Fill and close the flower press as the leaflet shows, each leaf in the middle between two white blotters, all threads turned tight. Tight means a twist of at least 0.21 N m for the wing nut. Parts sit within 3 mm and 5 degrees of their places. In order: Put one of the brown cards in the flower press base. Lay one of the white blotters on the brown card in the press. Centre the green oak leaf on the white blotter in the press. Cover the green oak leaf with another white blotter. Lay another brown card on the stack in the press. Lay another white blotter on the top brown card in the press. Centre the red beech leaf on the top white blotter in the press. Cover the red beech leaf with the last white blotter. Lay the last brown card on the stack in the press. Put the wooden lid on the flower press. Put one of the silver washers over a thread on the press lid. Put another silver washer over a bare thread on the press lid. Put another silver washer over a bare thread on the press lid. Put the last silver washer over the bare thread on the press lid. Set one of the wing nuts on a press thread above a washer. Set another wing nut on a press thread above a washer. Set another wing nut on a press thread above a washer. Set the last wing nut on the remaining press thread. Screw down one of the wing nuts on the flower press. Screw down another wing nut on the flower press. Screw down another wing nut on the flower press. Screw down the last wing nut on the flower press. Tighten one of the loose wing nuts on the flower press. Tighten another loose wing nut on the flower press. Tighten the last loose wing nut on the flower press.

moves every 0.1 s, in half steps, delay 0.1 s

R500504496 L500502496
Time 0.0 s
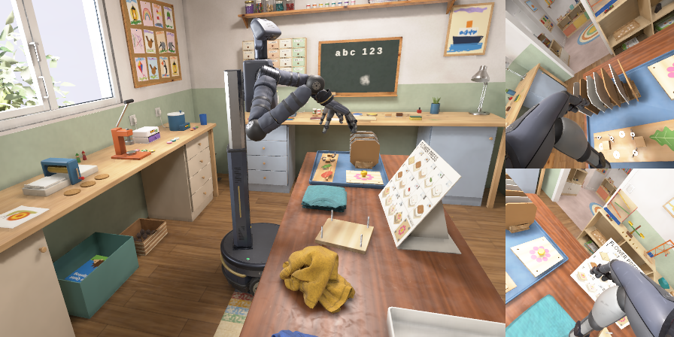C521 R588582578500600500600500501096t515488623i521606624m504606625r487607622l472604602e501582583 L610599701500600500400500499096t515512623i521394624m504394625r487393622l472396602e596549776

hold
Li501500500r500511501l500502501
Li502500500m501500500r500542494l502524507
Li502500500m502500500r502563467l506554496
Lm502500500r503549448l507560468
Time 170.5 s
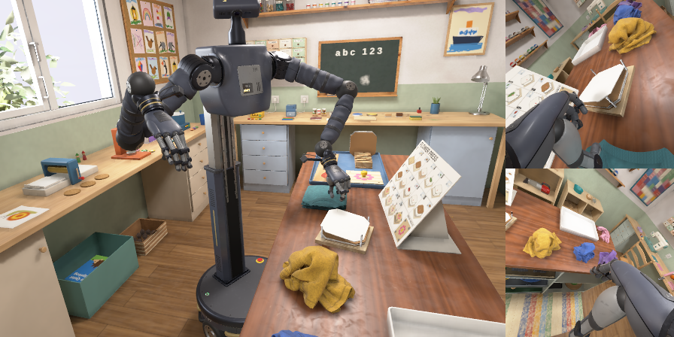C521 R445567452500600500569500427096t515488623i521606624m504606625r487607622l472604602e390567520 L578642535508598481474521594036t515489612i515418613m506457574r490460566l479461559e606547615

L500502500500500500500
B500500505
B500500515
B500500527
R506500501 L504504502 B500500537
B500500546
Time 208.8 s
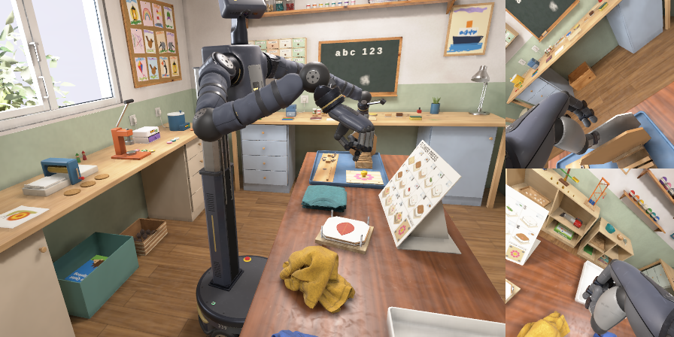C521 R561566438500600500591500458000t521544580i517548625m506543574r490540566l478539560e468548467 L664614718500600500474500404014t515468624i523439626m506439626r490460566l479461560e584534690

hold
L502504498
hold
L502502498
L502502498
hold
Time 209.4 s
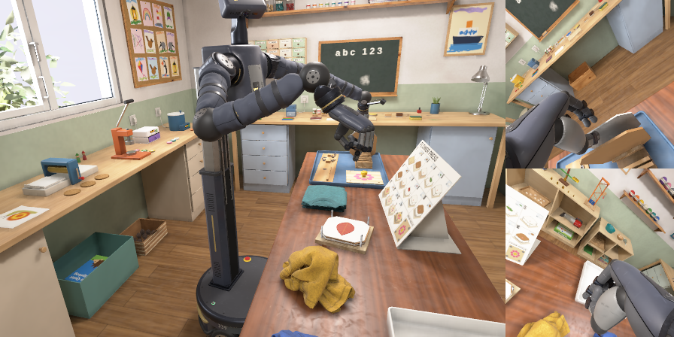C521 R562566438500600500591500458000t521544580i517548625m506543574r490540566l478539560e468548467 L664614718500600500474500404014t515468624i523439626m506439626r490460566l479461560e584533691

hold
L502514502
L502524504500502500500
L502528502
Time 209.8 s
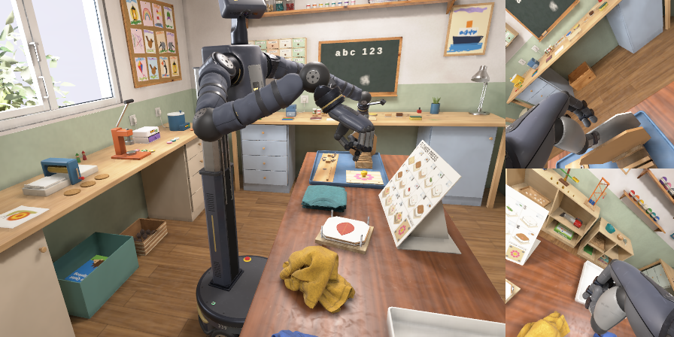C521 R562566438500600500591500458000t521544580i517548625m506543574r490540566l478539560e468548467 L664615718500600500473500404014t515468624i523439626m506439626r490460566l479461560e584534690

L502528502
L504526500
L504524500
hold
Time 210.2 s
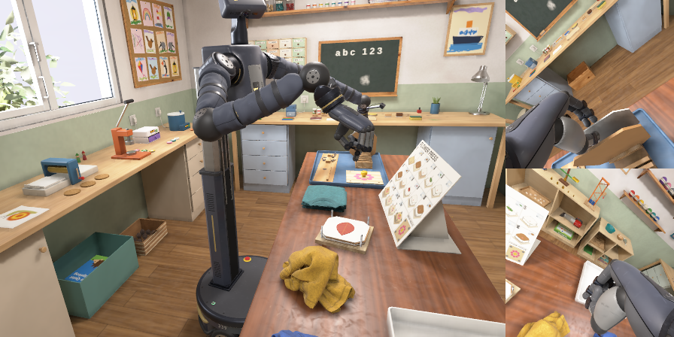C521 R562566438500600500591500458000t521544580i517548625m506543574r490540566l478539560e468548467 L664620719500600500473500404014t515468624i523439626m506439626r490460566l479461560e584537688

L502508500
hold
Lt500495500i500506500m500506500
hold
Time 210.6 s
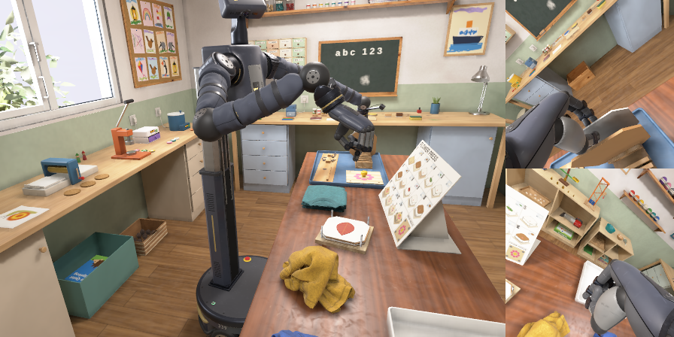C521 R562566438500600500591500458000t521544580i517548625m506543574r490540566l478539560e468548467 L664621719500600500473500404013t515467624i523439626m506439626r490460566l479461560e585539687

Lt500495500i500507499m500506499
Lt500495500i500507499m500506499
Lt500496500
Lt500498499i500501500m500500499
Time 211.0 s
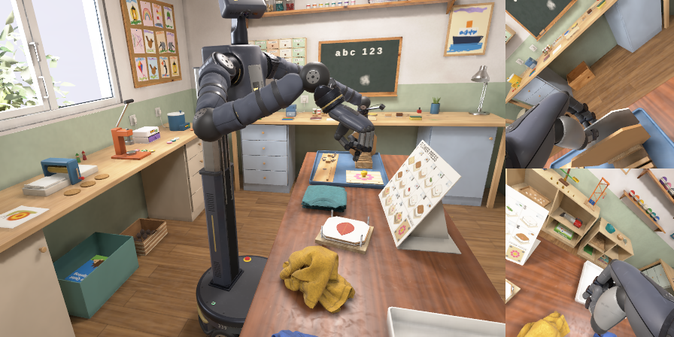C521 R562566438500600500591500458000t521544580i517548625m506543574r490540566l478539560e468548467 L664621719500600500473500404000t515462625i524447626m506447625r490460566l479461560e585539687

Lt501491496i499503498m500502498r500500498l500500499
Lt502484494i498506497m500505497r500500497l500500497
L502494498t502483494i498508497m500507497r500500497
L502478498i498508497m499507497r500500497l501500497
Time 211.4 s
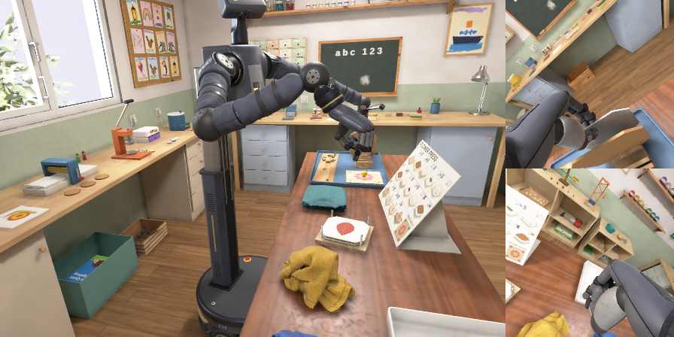C521 R562566438500600500591500458000t521544580i517548625m506543574r490540566l478539560e468548467 L664621719500600500473500404000t515460624i524447625m507447625r490460564l479461558e585539687

L504462500t501485494i498509496r500500497
L502454500r500500497l501499498
L502442500r500500497l500500498
L502424500500500502500
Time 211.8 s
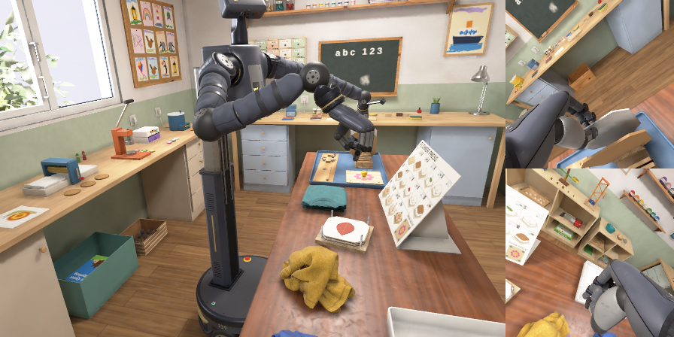C521 R562566438500600500591500458000t521544580i517548625m506543574r490540566l478539560e468548467 L664612719500600500473500404000t515460624i524448625m506447625r490460560l479460555e583534691

L502412500t502485494i498507497r500499497l500500498e485452533
L502410500e485454529
L502416500e486460523
L502428500i497508497r499499499l500499499
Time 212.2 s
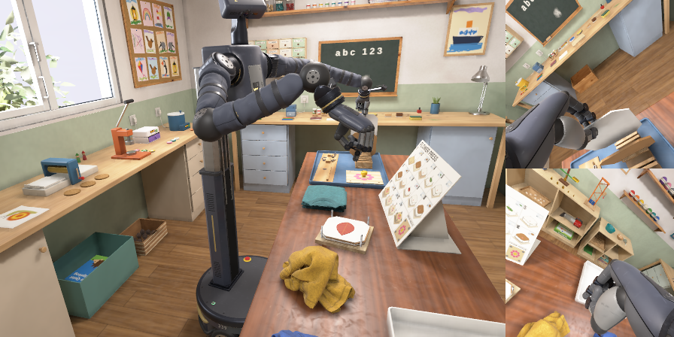C521 R562566438500600500591500458000t521544580i517548625m506543574r490540566l478539560e468548467 L664593719500600500473500404000t515460624i524448625m506447625r491459557l479460552e580524698

L502446500
L504462498
L504478498r500498499l500499499
L504492500
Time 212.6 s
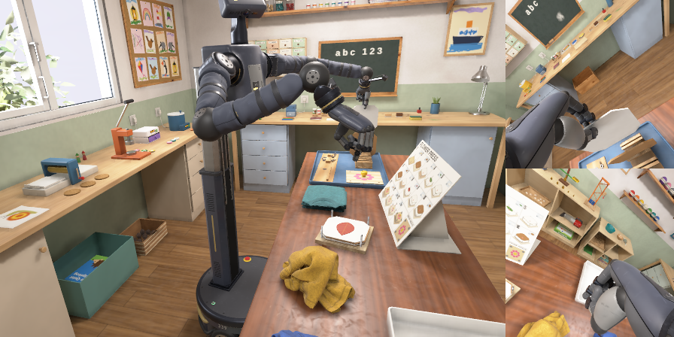C521 R561566438500600500591500458000t521544580i517548625m506543574r490540566l478539560e468548467 L664582719500600500473500404000t515460624i523447625m506447625r490459557l478459552e578520701

L502502500
hold
hold
hold
L500480496
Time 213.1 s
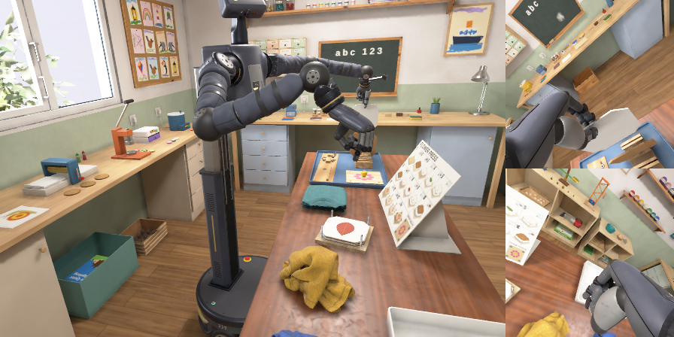C521 R562566438500600500591500458000t521544580i517548625m506543574r490540566l478539560e468548467 L664581719500600500473500404000t515460624i523447625m506447625r490457556l478459551e578519701

L497456486498500500500
L488448459492500501500
L479456430486498503500
L471474409482498504500
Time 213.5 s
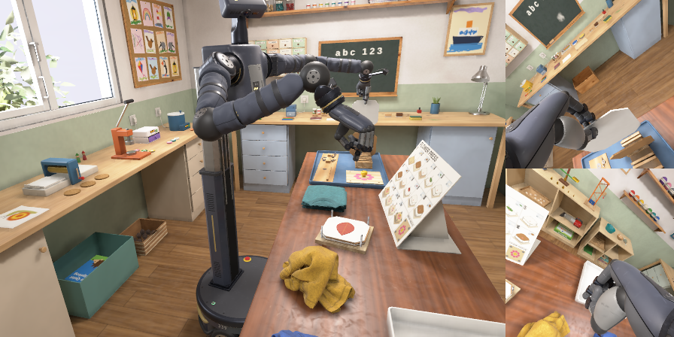C521 R562566438500600500591500458000t521544580i517548625m506543574r490540566l478539560e468548467 L663573715500600497473497404000t515460624i523447625m506447625r490457556l478459551e576517703

L468494398479498506500
L468504398479498506500
L470506399479498506500
Re500498498 L468506398479496506500e502492498
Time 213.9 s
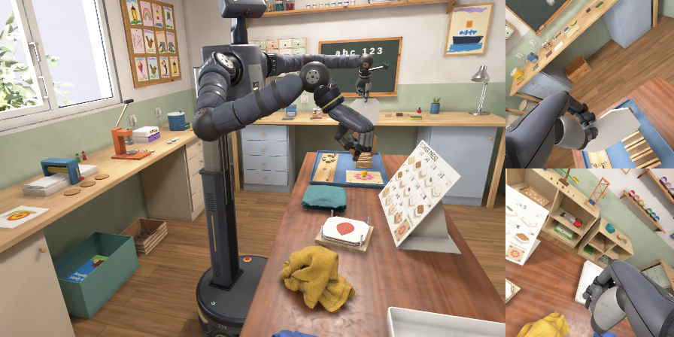C521 R561566438500600500591500458000t521544580i517548625m506543574r490540566l478539560e468548467 L655570694497599484474484405000t515460624i523447625m506447625r490457556l478459551e574517704

L466506396477496506500
L466504396477498506500
L468504398479498506500
L468506398479498506500
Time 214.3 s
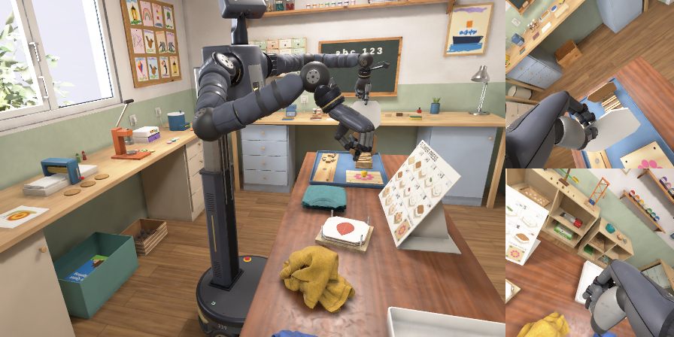C521 R562566438500600500591500458000t521544580i517548625m506543574r490540566l478539560e468548467 L648570672495595469477469408000t515460624i523447625m506447625r490457556l478459551e575516704

L470506399479498506500
L471506409480498504500
L476504421482498502500
L482506442488500503500e509496491
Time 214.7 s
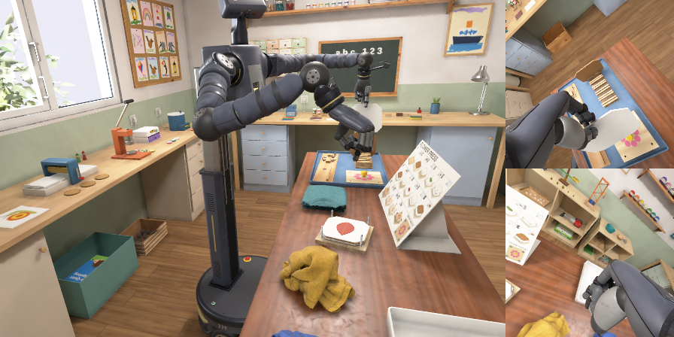C521 R562566438500600500591500458000t521544580i517548625m506543574r490540566l478539560e468548467 L641570650493589456480455413000t515460624i523447625m506447625r490457556l478459551e577517701

L490504461492500503500e509494493
L496504480
hold
hold
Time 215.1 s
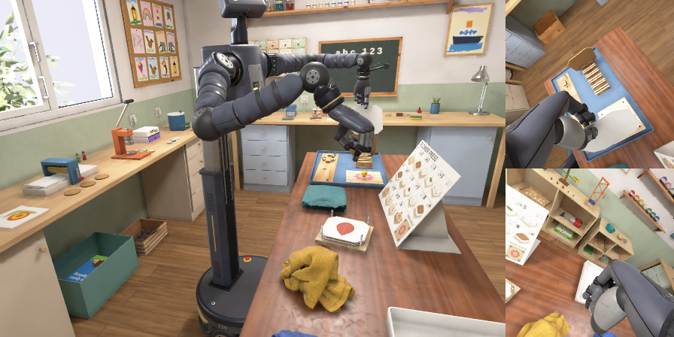C521 R561566438500600500591500458000t521544580i517548625m506543574r490540566l478539560e468548467 L637570641492586450481449416000t515460624i523447625m506447625r490457556l478459551e579517700

hold
B500500499
Lt501486494 B500500491
B500500475
R500504498 L502502496 B500500458
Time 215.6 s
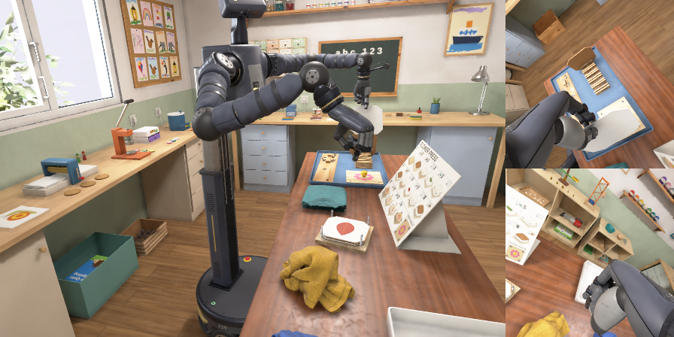C521 R560566438500600500590500457000t521544580i517548625m506543574r490540566l478539560e467548467 L638570640491586450480449416000t515460624i523447625m506447625r490457556l478459551e580517699

R496504496 B500500444
R494504495 L499500494 B500500436
R494502497 B500500432
B500500433
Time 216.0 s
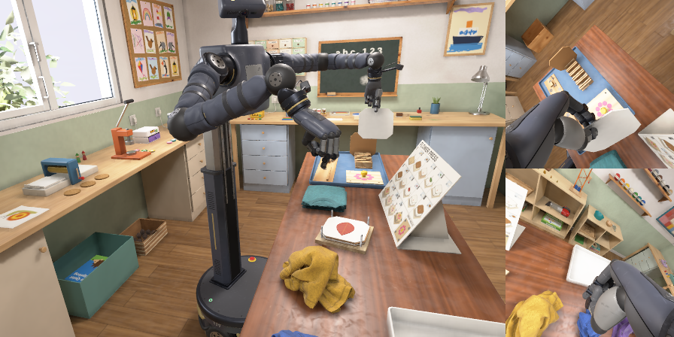C521 R534566427499600500583500444000t521544580i517548625m506543574r490540566l478539560e446548470 L642570614483586452468449420000t515460623i523448625m506447625r490457556l478459551e593517682

B499500440
B499500452
B500500467
R504500502 B501500484
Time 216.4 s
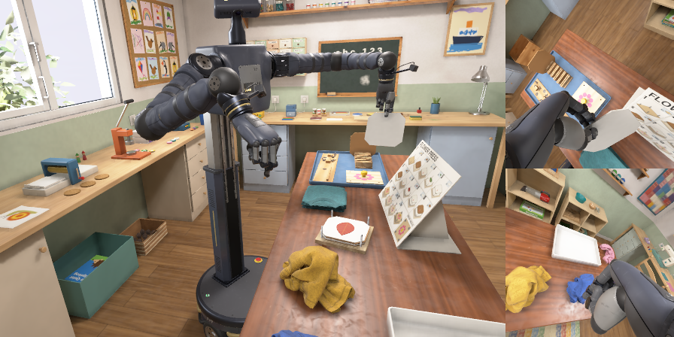C521 R502566419500600500571500430000t521544580i517548625m506543574r490540566l478539560e423548478 L641570584475586456454449427000t515460623i523448625m506447625r490457556l478459551e606517660

R508502501 L504504504
hold
hold
L500502502
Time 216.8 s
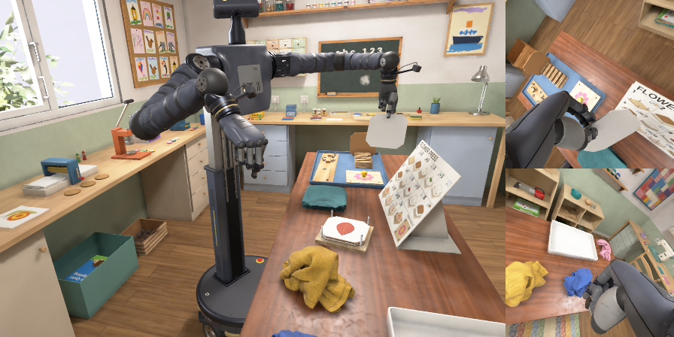C521 R497566418500600500569500428000t521544580i517548625m506543574r490540566l478539560e420548479 L641570580474586456452449428000t515460623i523448625m506447625r490457556l478459551e608517656

hold
R498502500
hold
hold
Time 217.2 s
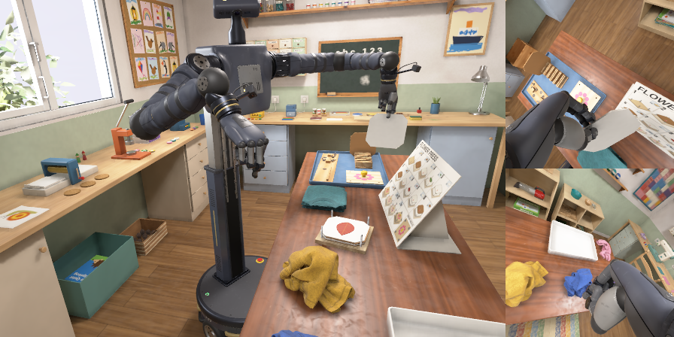C521 R497566419500600500569500428000t521544580i517548625m506543574r490540566l478539560e420548479 L641570580474586456452449428000t515460623i523448625m506447625r490457556l478459551e607517656

L489516487496500502500
L473530467493498505500
L457544450489498507500
L448554437485498509500
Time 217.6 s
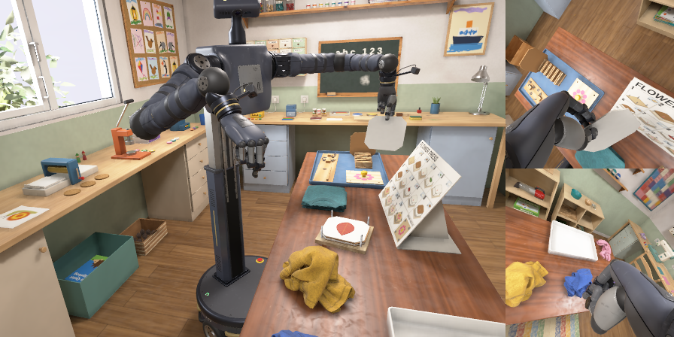C521 R498566419500600500569500428000t521544580i517548625m506543574r490540566l478539560e420548479 L638573577473585454453447429000t515460623i523448625m506447625r490457556l478459551e608518655

L442560432485498509500
L442560432485498511500
L442560432485498511500
L442560434485498509500e508518463
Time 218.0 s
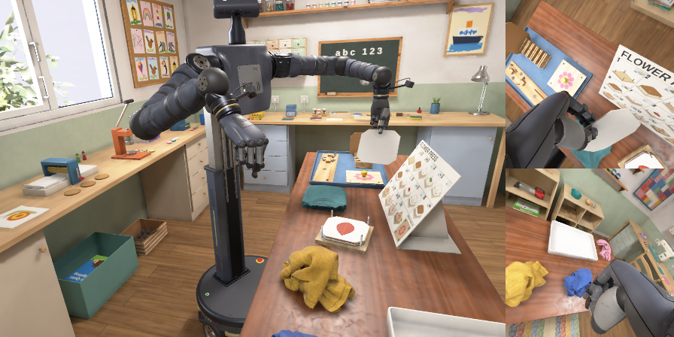C521 R498566419500600500569500428000t521544580i517548625m506543574r490540566l478539560e420548479 L626584563468577445458437435000t515460623i523448625m506447625r490457556l478459551e609523649

L442560432485498509500e506522462
L442558432483498510500t501486495m500507496e504528458
L442560432485496511500e500538458
L442560434485496509500e498540456
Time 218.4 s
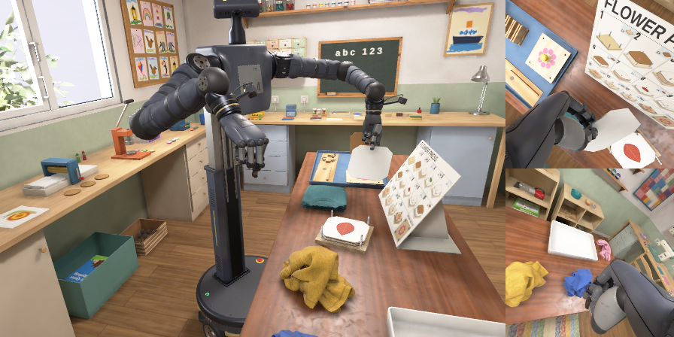C521 R498566419500600500569500428000t521544580i517548625m506543574r490540566l478539560e420548479 L613596547464568437464427442000t515460624i523448625m506447625r490457556l478459551e611528641

L442560434483498508500e497538453
L442560432483498508500
L444560432485498509500
L444560434487498509500
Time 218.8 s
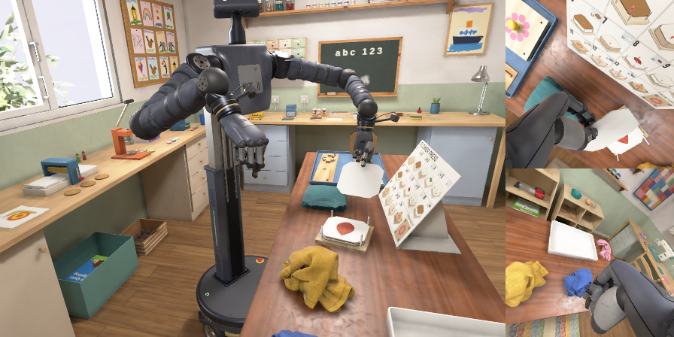C521 R498566419500600500569500428000t521544580i517548625m506543574r490540566l478539560e420548479 L601609532461558429470419450000t515460624i523448625m506448624r490457556l478459551e610537630

L452558441487498509500
L461554448489498505500
L470550455494498503500
L476548461e484524456
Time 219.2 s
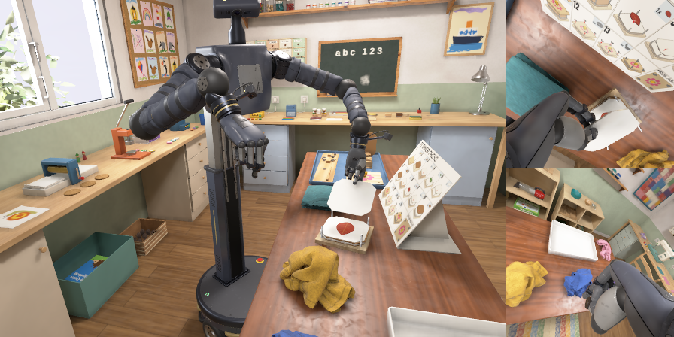C521 R498566419500600500569500428000t521544580i517548625m506543574r490540566l478539560e420548479 L590620519458549423476413457000t515460624i523448625m506448624r490457556l478459551e606548620

L481540470
L486530479
L493518489
L500508498498500500500
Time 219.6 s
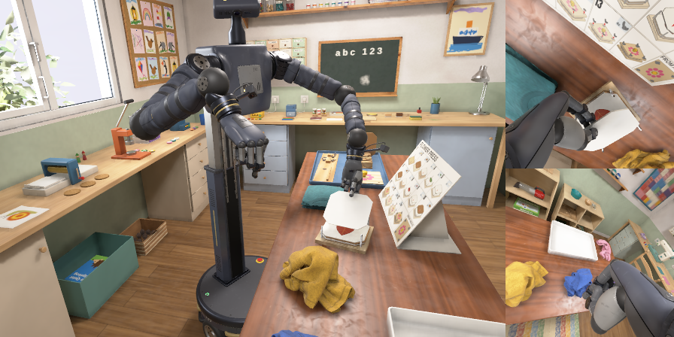C521 R498566418500600500569500428000t521544580i517548625m506543574r490540566l478539560e420548479 L585628512458548423477412458000t515460624i523448625m506448624r490457556l478459551e603553612

hold
hold
hold
hold
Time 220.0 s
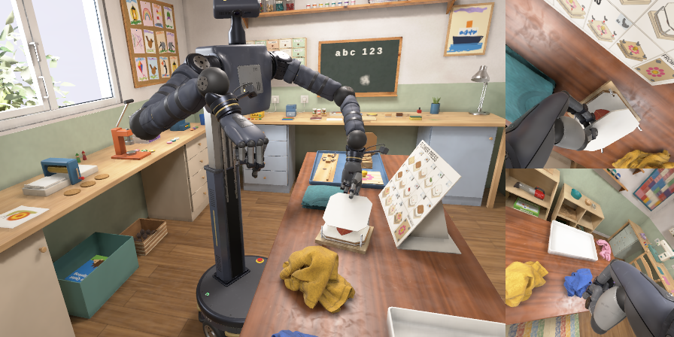C521 R498566419500600500569500428000t521544580i517548625m506543574r490540566l478539560e420548479 L585629512458547422476412459000t515460624i523448625m506448624r490457556l478459551e602553612

L500500500
L498500502
L500500502
hold
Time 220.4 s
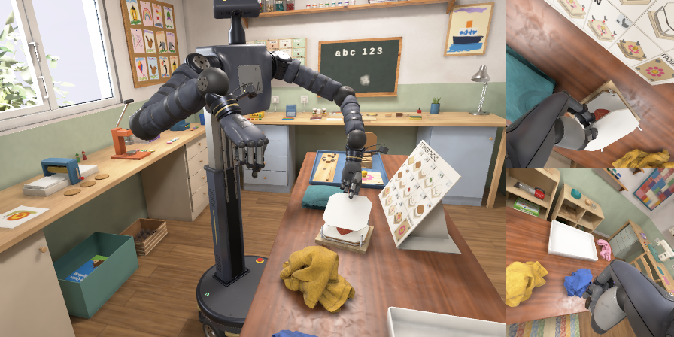C521 R498566419500600500569500428000t521544580i517548625m506543574r490540566l478539560e420548479 L585629512458547422476412459000t515460624i523448625m506448624r490457556l478459551e602553612

hold
hold
L495518491496498504500
L491532485489496507500
L489542485489496507500
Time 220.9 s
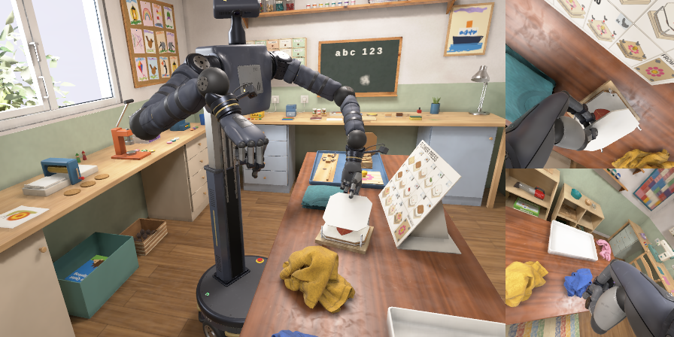C521 R498566419500600500569500428000t521544580i517548625m506543574r490540566l478539560e420548479 L584631510458545421478411461000t515460624i523448625m506448624r490457556l478459551e601556611

L493542487491498505500
L495540493492500503500
L498534498491500505500
L502530500489500507500
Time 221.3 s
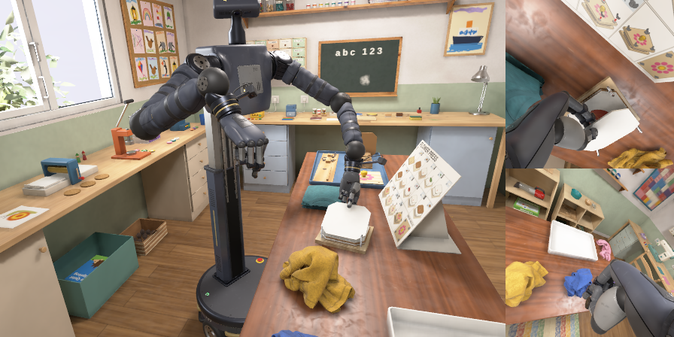C521 R498566419500600500569500428000t521544580i517548625m506543574r490540566l478539560e420548479 L582638508458539418482408466000t515460624i523448625m506448624r490457556l478459551e598560610

L504528504487500507500
L503528506485500509500
L503524506485498507500
L504516502492498503500t502486495m499506497e493510507
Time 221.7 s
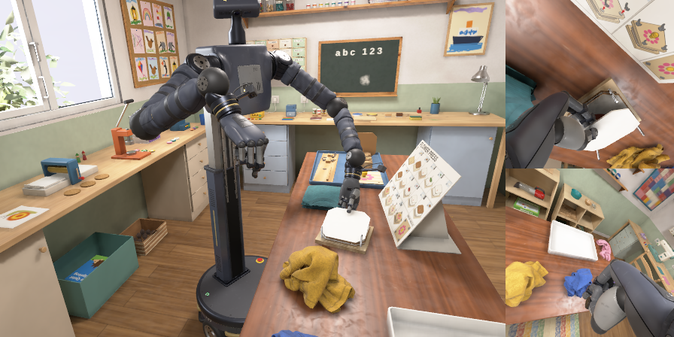C521 R498566419500600500569500428000t521544580i517548625m506543574r490540566l478539560e420548479 L583643509456529415487404474000t515460624i523448625m506448624r490457556l478459551e594566612

L502506500496500502500t502489496i499506497m499505498e502498500
Lt501496499i500502499m500502499e504494500
L502500500t500501500i500499500m501499500
Lt500502500i500498500m501498500
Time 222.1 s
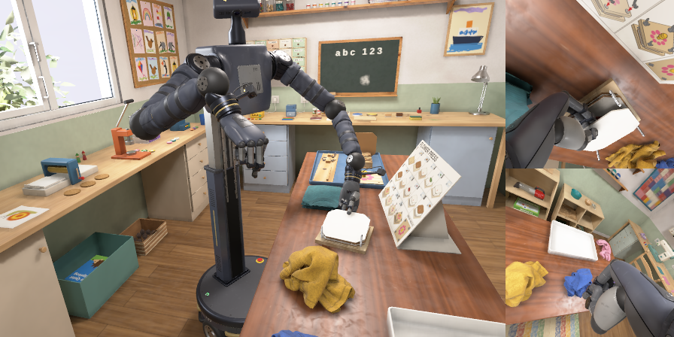C521 R498566419500600500569500428000t521544580i517548625m506543574r490540566l478539560e420548479 L583644509456524414489403479000t515461624i523447625m506447624r490457556l478459551e593568613

Lt500503500i500497500m500497500
Lt500504500i500496500m500496500
L502502504t500502500
L508498517m500497500
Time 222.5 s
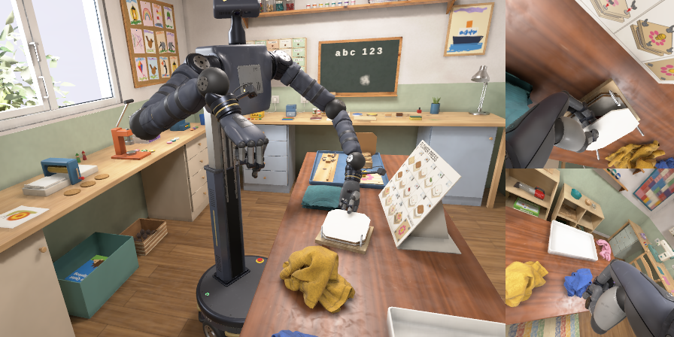C521 R498566419500600500569500428000t521544580i517548625m506543574r490540566l478539560e420548479 L583644509456524414489403479005t515464624i523444625m506445624r490457556l478459551e593568613

L517496530
L519494530
L514496525
L507498515i500499500
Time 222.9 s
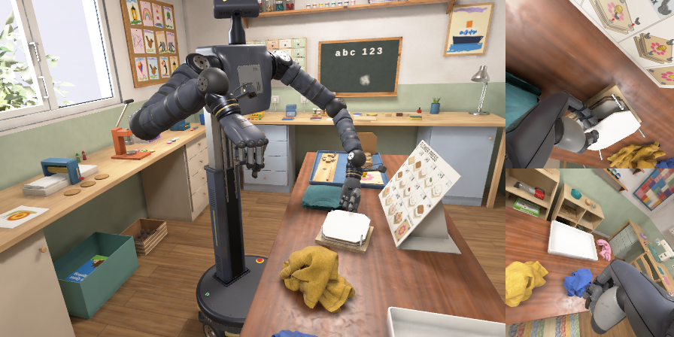C521 R498566419500600500569500428000t521544580i517548625m506543574r490540566l478539560e420548479 L586643513456524414489403478008t515465624i523442625m506442624r490457556l478459551e595566618

Lt500501500i500498500m500499500r500502504l500500503
Lm500499501r500501504l500501503
Lm500499501r500502507l501502506
L502504500i501499500l500501503
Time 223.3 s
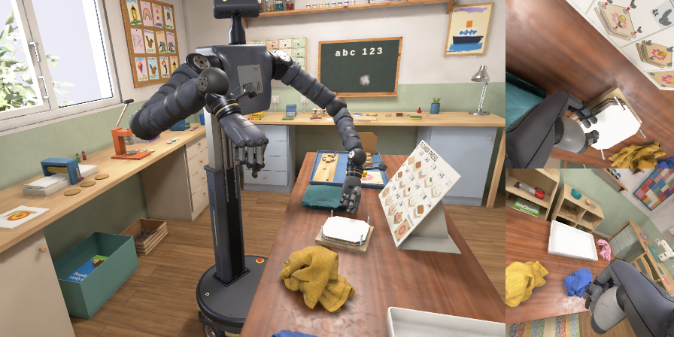C521 R498566419500600500569500428000t521544580i517548625m506543574r490540566l478539560e420548479 L586642515456524414489403479010t515466624i523441625m506441625r490459559l478459553e596566620

Lm500499500r500500503l500500503
Lt500501500r500500502l500500502
R513514509500498500500 L502492502506500497500r500500502
R528530523500496500500 L504478504515502493500
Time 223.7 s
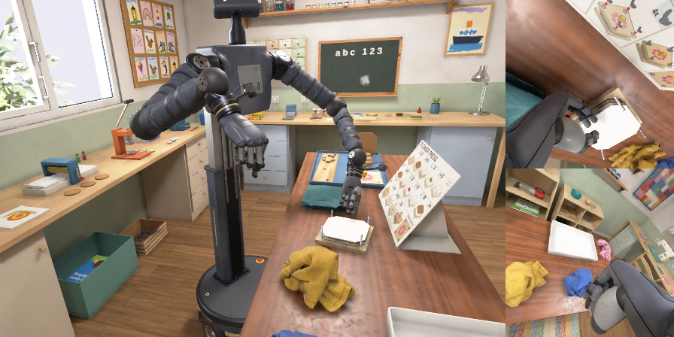C521 R498566419500600500569500428000t521544580i517548625m506543574r490540566l478539560e421548479 L586642516456525414489403478012t515466624i524440625m506440625r490460564l478460558e596565620

R547550537500494500500 L506466505521502490500r500500501l501500501
R562564548500492500500 L507464507525502486500r500500501
R569572555500490500500 L507460507527502487500
R571574555500490500500 L507460507527502487500
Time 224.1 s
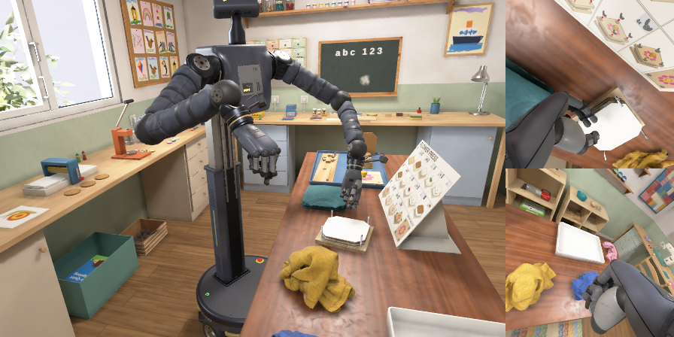C521 R506575426500600500572500431000t521544580i517548625m506543574r490540566l478539560e423553480 L587636517457539419482408466012t515467624i524440625m506440625r490460566l479460559e601558618

R571574555500490500500 L505466507523502488500
R569574555500492500500 L504476504517502492500
R569574557500492500500 L502486502511502495500
R569574557500490500500
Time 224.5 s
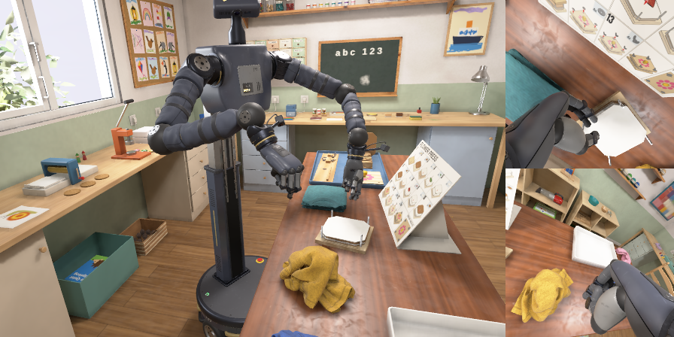C521 R521591437500600500577501436000t521544580i517548625m506543574r490540566l478539560e431562483 L589629518461556427474417451012t515467624i524440625m506440625r490460566l479460559e604550614

R571574555498490500500
R569574555498490500500
R569574555500490498500
R569572555500490498500
